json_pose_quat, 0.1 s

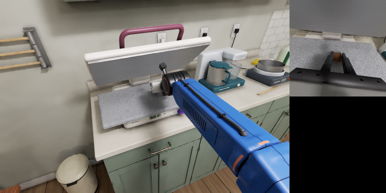R 641 -529 145, 52 -67 -53, -78 -62 1, 33. Camera 401 116 540, 37 -75 -55, -91 -42 -5
{"arm": {"position": [0.641, -0.529, 0.145], "rotation": [0.213, 0.789, -0.380, 0.433], "gripper": 0.033}}

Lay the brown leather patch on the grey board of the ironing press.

{"arm": {"position": [0.660, -0.517, 0.129], "rotation": [0.208, 0.792, -0.371, 0.438], "gripper": 0.028}}
